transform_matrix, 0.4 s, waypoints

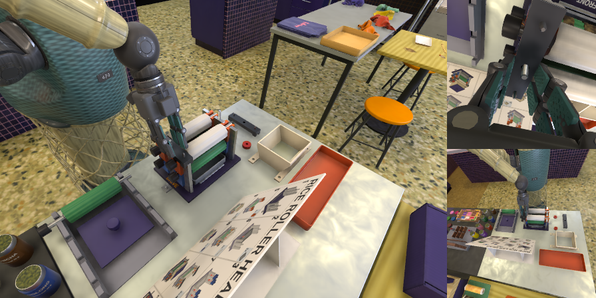R 620 -137 1024, 31 -7 -95, 22 98 0, 30. Base. Camera 914 -418 1432, -32 60 -73, 86 51 5
matrix: -0.928 0.215 0.305 0.620 0.204 0.977 -0.069 -0.137 -0.313 -0.001 -0.950 1.024; gripper: 0.030
base: 0.000 0.000 0.000

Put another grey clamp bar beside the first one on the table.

matrix: -0.931 0.207 0.300 0.622 0.197 0.978 -0.065 -0.134 -0.307 -0.001 -0.952 1.066; gripper: 0.000
base: 0.000 0.000 0.001
